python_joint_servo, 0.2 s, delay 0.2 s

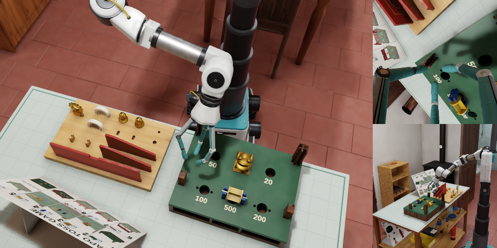R joints 63 39 -93 110 37 -83 -22, 603 -156 178, 40 -17 -90, -13 96 -24, 34, tips 0 -24 199, 20 12 199, -20 12 199. Torso joints 536. Base. Camera 1144 -161 1241, -53 -2 -85, -7 100 2
arm.servo_j([1.097, 0.679, -1.632, 1.918, 0.638, -1.445, -0.378])
arm.gripper.move(0.034)
arm.move_thumb(0.000, -0.024, 0.199)
arm.move_index(0.020, 0.012, 0.199)
arm.move_middle(-0.020, 0.012, 0.199)
torso.move(0.536)
base.move(0.000, 0.000, 0.000)

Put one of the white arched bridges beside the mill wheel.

arm.servo_j([1.028, 0.777, -1.535, 1.976, 0.698, -1.474, -0.110])
arm.move_middle(-0.021, 0.012, 0.199)
